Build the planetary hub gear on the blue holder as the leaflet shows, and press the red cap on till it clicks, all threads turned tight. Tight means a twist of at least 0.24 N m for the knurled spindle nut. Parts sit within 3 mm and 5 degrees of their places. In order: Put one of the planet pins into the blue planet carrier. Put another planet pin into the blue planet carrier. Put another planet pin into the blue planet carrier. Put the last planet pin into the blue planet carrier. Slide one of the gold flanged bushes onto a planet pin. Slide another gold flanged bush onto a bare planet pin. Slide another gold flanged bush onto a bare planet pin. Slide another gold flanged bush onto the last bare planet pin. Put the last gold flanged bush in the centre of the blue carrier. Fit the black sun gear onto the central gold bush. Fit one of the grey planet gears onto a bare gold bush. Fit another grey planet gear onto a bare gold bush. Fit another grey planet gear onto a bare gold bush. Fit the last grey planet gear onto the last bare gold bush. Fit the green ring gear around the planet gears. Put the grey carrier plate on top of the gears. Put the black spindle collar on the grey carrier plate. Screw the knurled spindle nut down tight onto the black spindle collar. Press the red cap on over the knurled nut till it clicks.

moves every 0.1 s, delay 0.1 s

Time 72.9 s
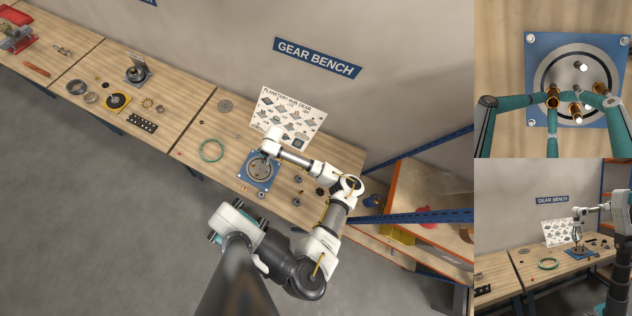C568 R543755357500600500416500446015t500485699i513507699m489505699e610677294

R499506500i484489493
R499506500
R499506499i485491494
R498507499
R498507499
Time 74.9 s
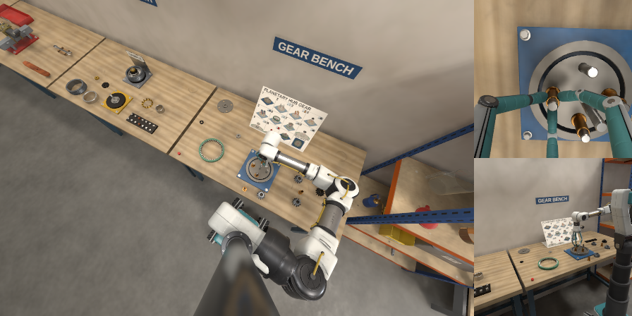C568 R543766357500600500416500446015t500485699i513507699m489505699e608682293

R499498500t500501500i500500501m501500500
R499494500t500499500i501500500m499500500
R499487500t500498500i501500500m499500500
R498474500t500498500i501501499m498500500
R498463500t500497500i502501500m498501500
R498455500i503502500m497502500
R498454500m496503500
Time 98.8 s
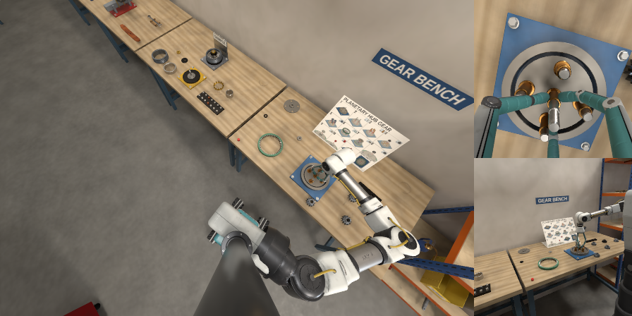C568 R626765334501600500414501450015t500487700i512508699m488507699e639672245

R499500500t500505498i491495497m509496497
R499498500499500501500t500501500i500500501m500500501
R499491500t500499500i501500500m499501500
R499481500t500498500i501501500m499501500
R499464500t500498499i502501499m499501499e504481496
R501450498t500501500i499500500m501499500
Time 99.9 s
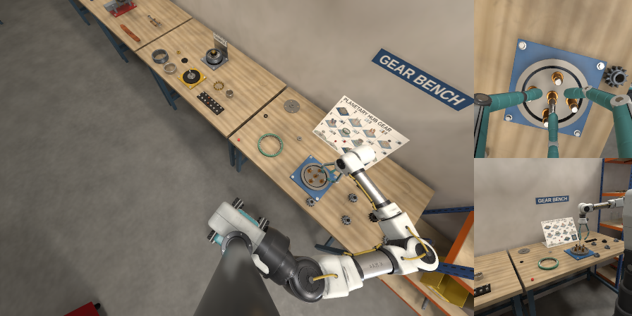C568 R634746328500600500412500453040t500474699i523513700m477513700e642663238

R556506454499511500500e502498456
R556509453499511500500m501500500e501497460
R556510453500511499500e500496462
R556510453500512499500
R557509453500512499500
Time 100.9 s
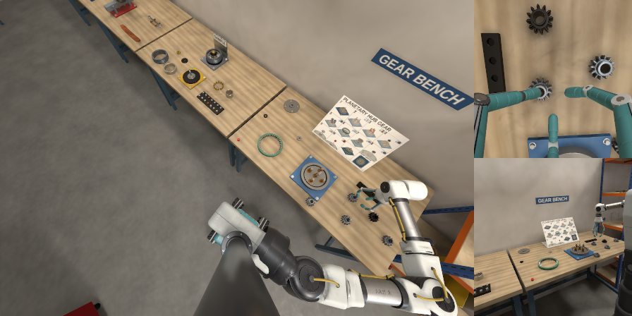C568 R679753292500600500402500483041t500473700i523513700m477514699e641662211

R555512455500511499500e499502495
R552518457500510499500e500503501
R546524461500509499500
R532527472
R519526483499504499500
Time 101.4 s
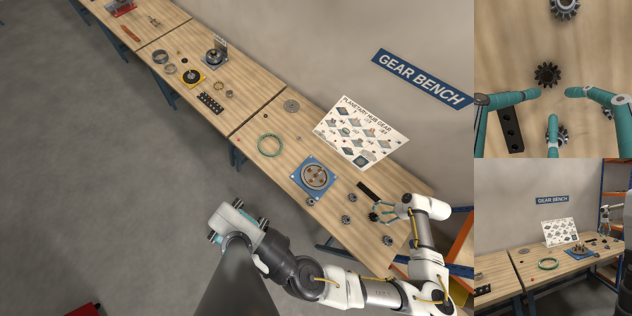C568 R700760275499600500400499497041t500473700i523513700m477514699e640663208

R507517492
hold
hold
hold
hold
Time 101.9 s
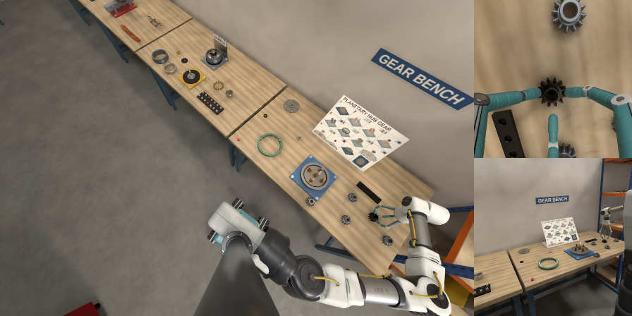C568 R704766272500600499400500499041t500473700i523513700m477514699e640666210

hold
R499505500501500499500
R500512501
R500518501
R500519501t500503500i497499500m502499500
R499514500t500505500i495497500m504497500
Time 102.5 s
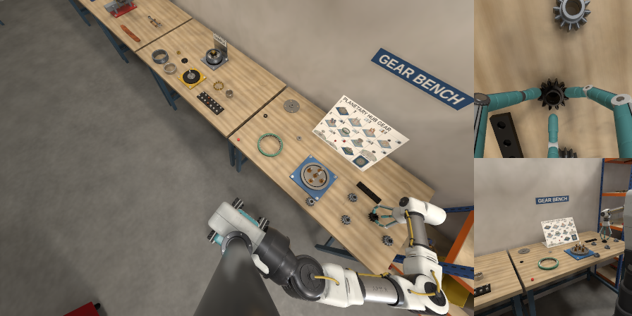C568 R704771273500600500400500499041t500473700i523513700m477514699e640667211

Rt500505500
Rt500505500i495497500m504498500
Rt500505500i495497500m504498500
Rt500505500i495497500m504498500
Rt500505500i494497499m504498500
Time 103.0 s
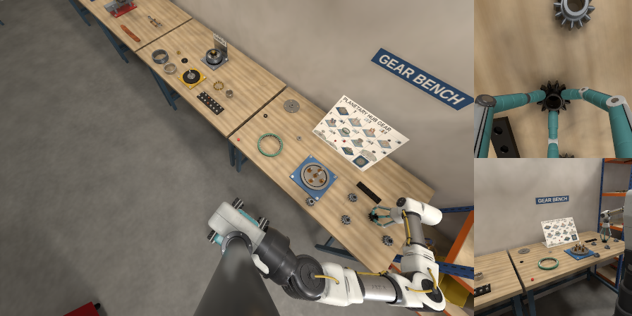C568 R704773273500600500400500499027t500481700i518510700m483510699e640669212

Rt500500499m499500500
Rt500507497i490494496m508495497
Rt500514495i481489493m517490494
Rt500520493i475485489m525486490
R498498501
R497491501
R495481502
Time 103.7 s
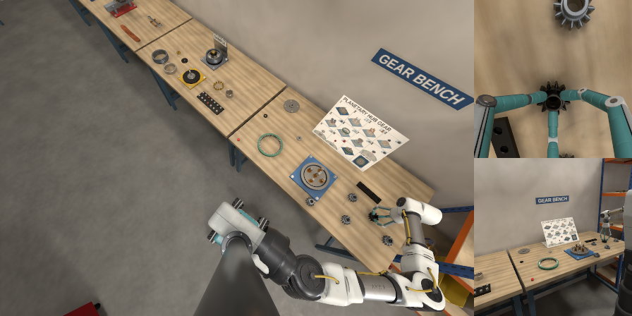C568 R704773273500600500400500499022t500484698i515509699m484509699e640669213

R487468508
R476458516
R463457527
R453462535e501488497
R446469541e502492504
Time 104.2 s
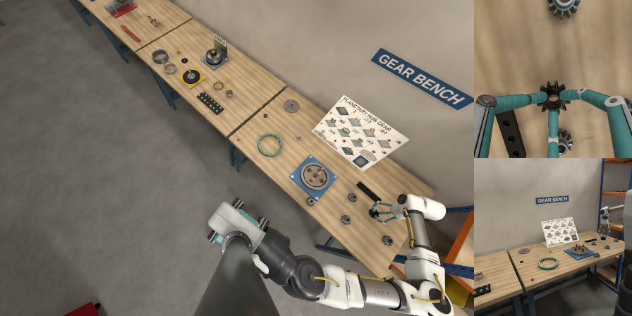C568 R697762278501600500400501499022t500484698i516508699m484510699e640665208

R443475543500500501500e502494508
R441479545i475487490m524485490e503497514
R441481544e503498516
R441482545e503499520
R441482545e503499523
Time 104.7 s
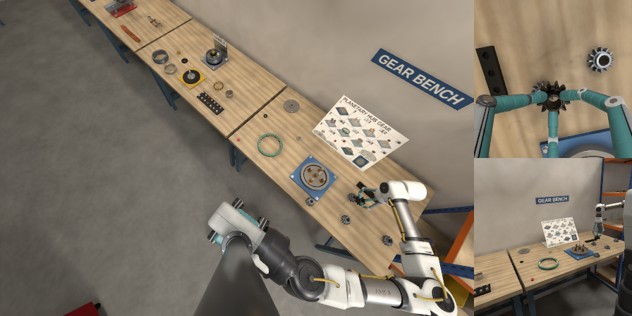C568 R675753296500600500400500499022t500484698i515509699m484509699e641662211

R440482545e503499527
R440482544
R440481544
R441481544
R440482545
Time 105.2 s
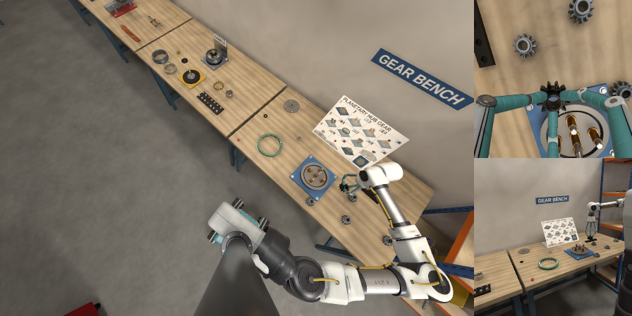C568 R652747313500600500400500499022t500484698i515509699m484509699e642662221

R441483545e498499543
R442484543e497497543
R446486540e496496541
R456494531
R469501522
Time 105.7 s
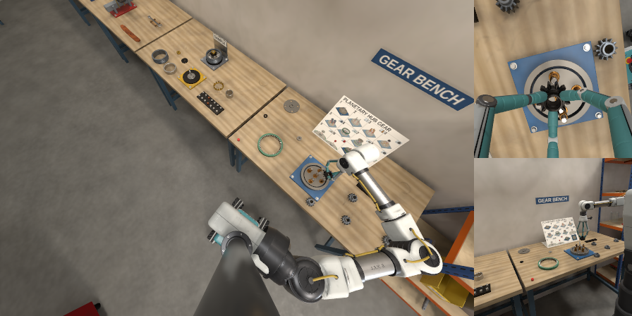C568 R631741330500600500400500499022t500484698i515509699m484509699e642661237

R482503512
R491502506t500517495m525486489
hold
R498499500
hold
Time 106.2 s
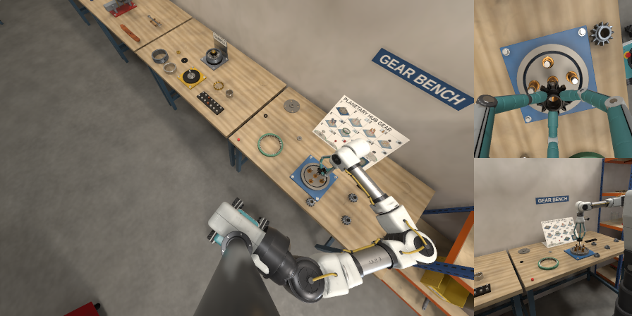C568 R625742334500600500400500499022t500484699i515509699m484509699e641662244

hold
hold
hold
R499498499
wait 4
R498499500
R499501499
R499503499499500499500
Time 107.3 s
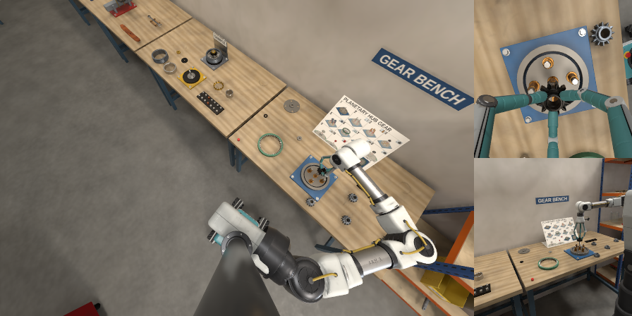C568 R625742334500600500400500499022t500484699i515509699m484509699e641662244

R499504499
R499505499
R499505500
R498505500i475488490m526486489
R498505500
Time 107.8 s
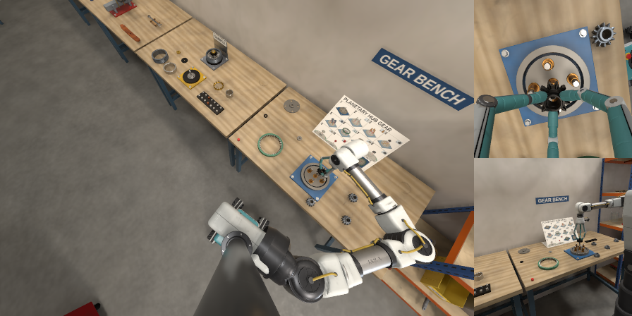C568 R625744334500600499400500499022t500484699i515509699m484509699e640663244

R498505500
R499506500
R499506500
R498506500
R498506500
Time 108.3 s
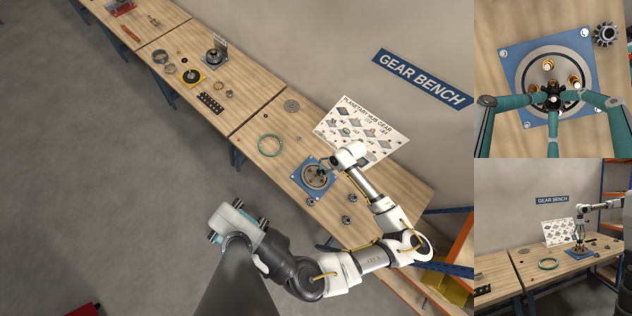C568 R625747334500600499400500499022t500484699i515509699m484509699e640664244

R498506499
R498506499
R498505499
R499505500
R499505500
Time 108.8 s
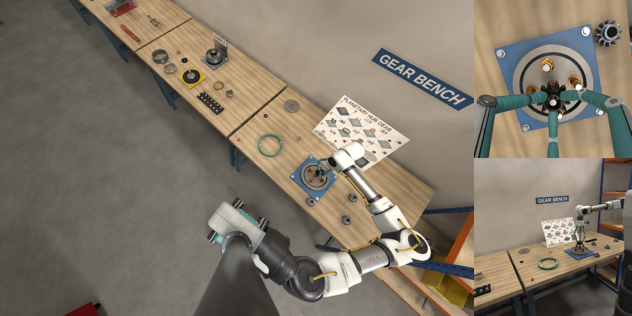C568 R625751334500600499400500499022t500484699i515509699m484509699e640666244

R499506500
R498506500
R498506500
R498506500
R498505500
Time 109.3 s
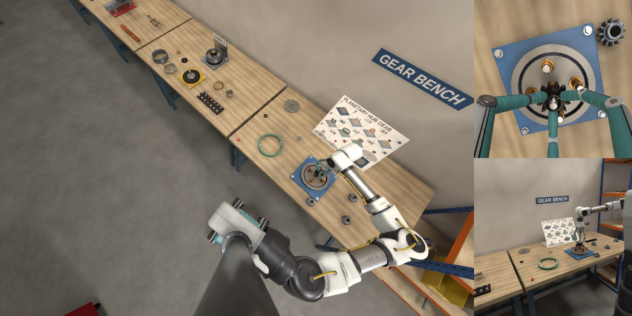C568 R625753334500600499400500499022t500484699i515509699m484509699e640667245

R498505499
R499505499
R499506499
R499506500
R498505500
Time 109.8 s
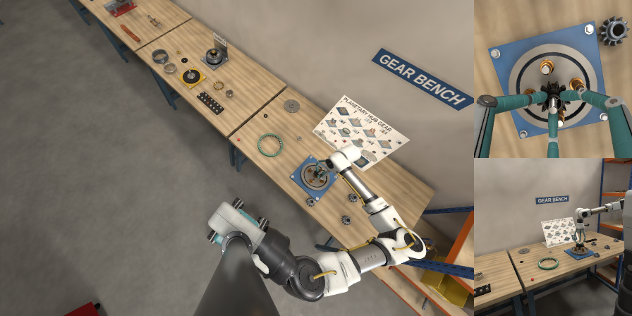C568 R625757334500600499400500499022t500484699i515509699m484509699e640669245

R498505500
R498505500
R498506500
R498506500
R499506499
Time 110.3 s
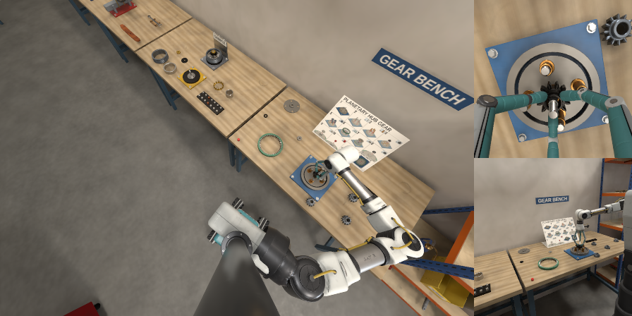C568 R625759334500600499400500499022t500484699i515509699m484509699e639670245

R499506499
R499506499
R499506500
R499506500
R498505500t499516495i476486490m527486488
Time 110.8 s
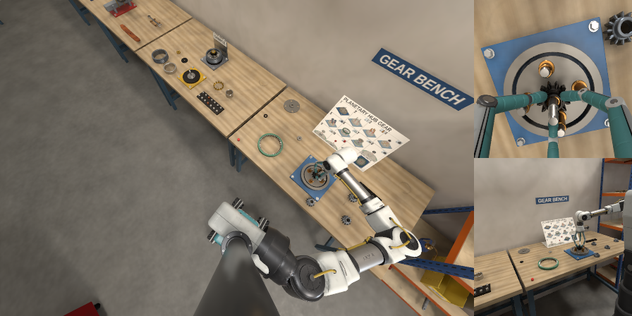C568 R625763334500600499400500499022t500484699i515510699m484509699e639672245

R498504499
hold
hold
R499500499501500500500t499513496i481490493m520489492
R499499499t500504499i494497498m507496498
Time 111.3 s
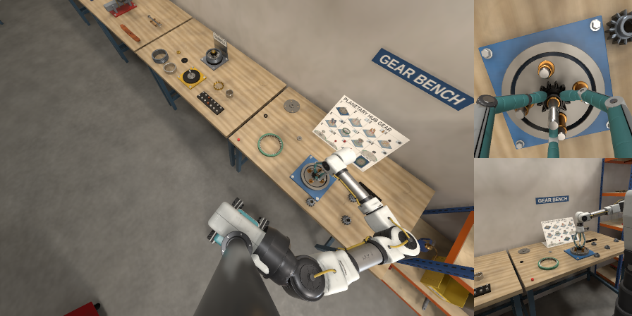C568 R626764334500600500400500499022t500484699i515509699m485510699e639672246

R498494498t500499500i501500500m499500500
R497487495500501501500
R494478485500505500500t500499500i501500500m500501500e505488484
R490471473500510500500t500499500i501501500m500501500e507485473
R486475460500515500500t500495500i505503500m496502500e508486461
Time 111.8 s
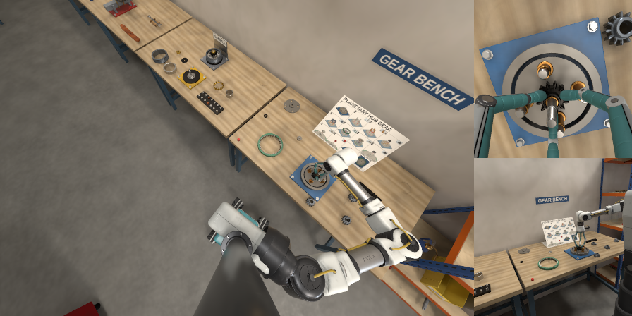C568 R625762332500600500400500501025t500482699i516509699m483510699e639671243

R483483450500519500500t500491500i508505500m493504500
R481492445500522500500t500492500m494503500
R480498443500523500500i504502500
R480502442500523501500
R480506443499522501500
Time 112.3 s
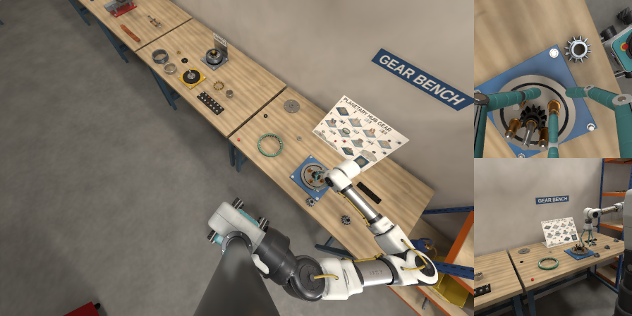C568 R619756314500600501403500525043t500472699i524514699m476514699e642668226

R483516450499519501500
R486524461499515500500
R491528476
R494525488
R497516496
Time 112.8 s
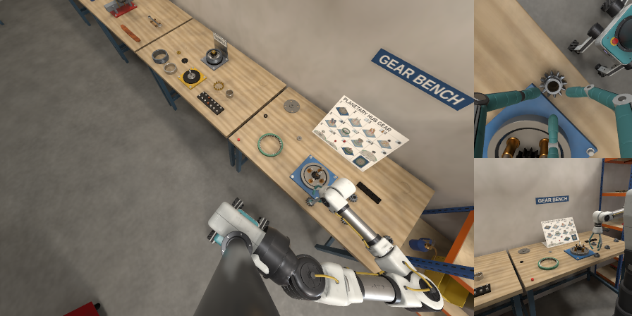C568 R614763296500600500412500548043t500472699i525514699m476514699e640670211

R498508499
hold
hold
hold
R499506499
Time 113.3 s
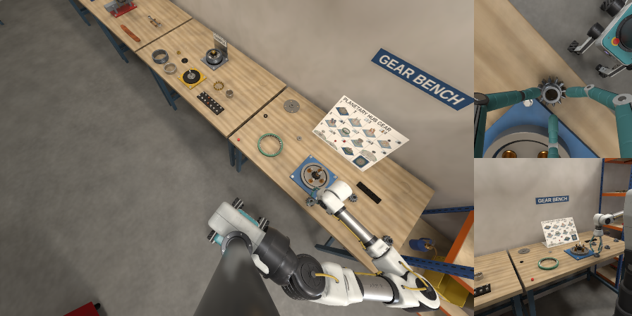C568 R613767295500600500413500549043t500472699i525514699m476514699e640672211

R500512499
R500517499
R500518500t500502500i498499500m502499500
R499513499t500504500i496497500m504497500e500500500
R499508499e500499499
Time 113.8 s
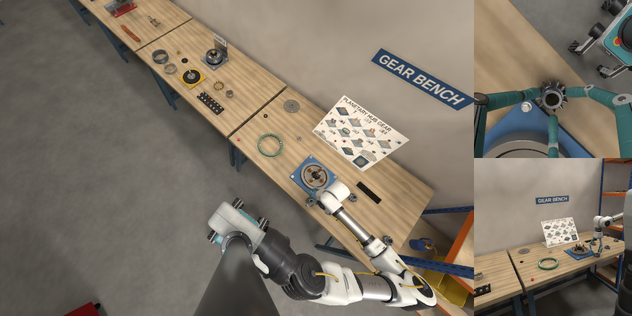C568 R613772295500600500413500549041t500473699i524514699m477514699e640674211

Rt500504500i496498500m504498500
Rt500504500i496498500m504498500
R499500500t500504500i496498500m504498500
Rt500499500i496498500m503498500
Ri496498500m499500500
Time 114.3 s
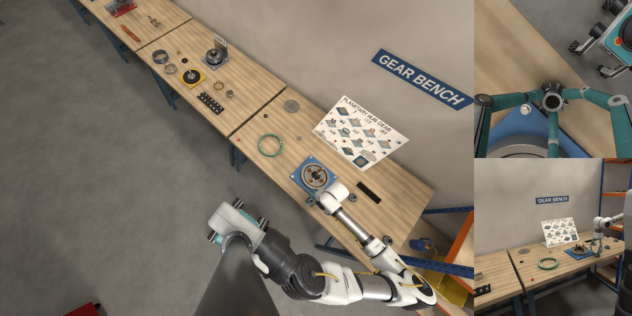C568 R614774295500600500413500549030t500477699i518510699m482511699e640674212

Rt500501500i499500500m501499500
Rt500510498i490495497m510494497
R499500500500500500500t500517495i481490493m519489493
R499499500t500520493i475486490m524486490
R499491500
R500481501500501500500t500518494
R504464506500504500500
R510451513500508500500
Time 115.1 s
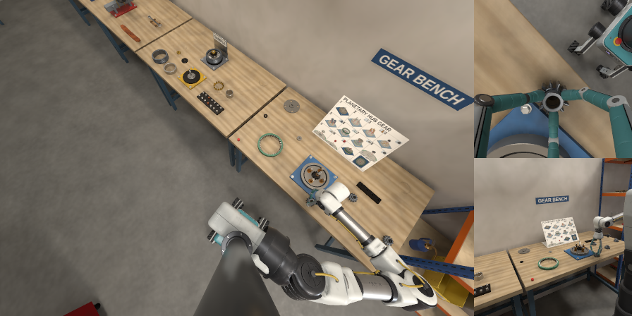C568 R614772295500600500413500549026t500480698i517510699m484510699e640673211

R520447525500514500500
R528450535500519500500
R535461544499523500500
R539470549499525500500e504491537
R539478552500526500500e502495542
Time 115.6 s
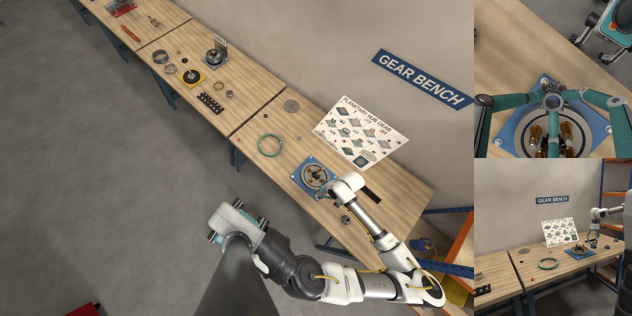C568 R622755305500600500424500565026t500480698i517510699m484510699e641668217

R537481555500526499500e501494545
R529483559500526499500
R519484563500526499500
R504492563501524499500
R493502558501522499500
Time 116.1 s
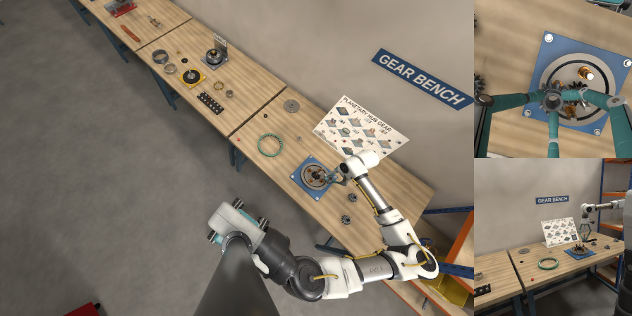C568 R636747327499600499451500587026t500480698i517510699m484510699e641666236

R488512541501516499500
R491517524
R495514510
R497508503500502500500
hold
